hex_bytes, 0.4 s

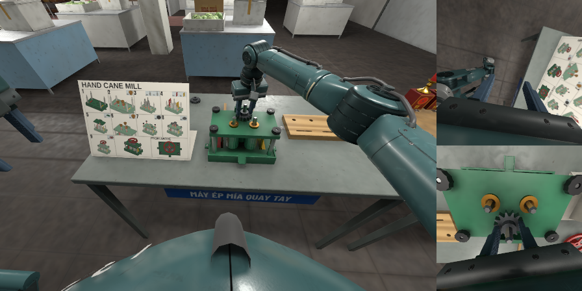R 99 361 534, -3 99 16, -98 1 -21, 39. L -367 225 208, -1 100 0, 3 0 100, 60. Base. Head 3 46. Camera 1343, 0 72 70, 100 0 0

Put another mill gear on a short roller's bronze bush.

79E7FB5AF800800800A6180080080080080080073B800800800800800
